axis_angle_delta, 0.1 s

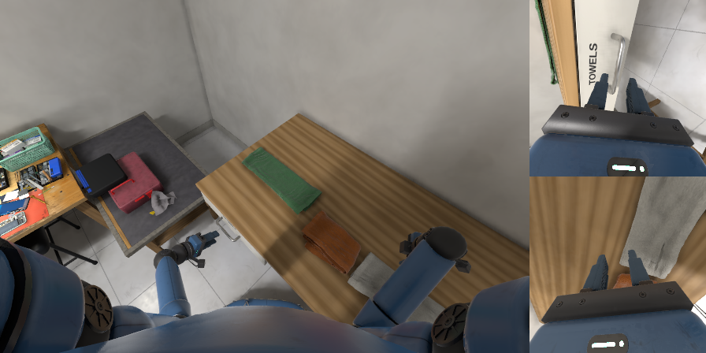R 320 -446 933, 13 -15 -98, -94 28 -17, 38. L 419 243 732, 60 -56 -57, -42 38 -82, 34. Base. Head 3 54. Camera 103 4 1652, 58 3 -81, 5 -100 0

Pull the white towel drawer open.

right position: 0.0 0.0 0.0
left position: 1.2 -1.0 -1.0
base: 0.0 0.0 0.0
head: -0.1 0.0
